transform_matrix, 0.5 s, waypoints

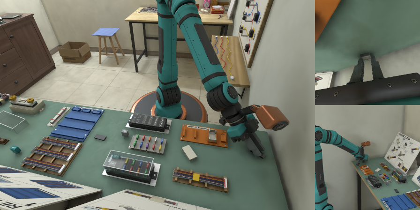R 640 249 18, 59 50 -64, -65 76 0, 19. Camera 984 -106 560, -75 2 -66, 7 100 -4
matrix: -0.487 -0.648 0.586 0.640 -0.412 0.761 0.501 0.249 -0.770 0.003 -0.637 0.018; gripper: 0.019

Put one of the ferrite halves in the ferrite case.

matrix: -0.495 -0.625 0.604 0.637 -0.401 0.781 0.479 0.245 -0.771 -0.005 -0.637 0.036; gripper: 0.000
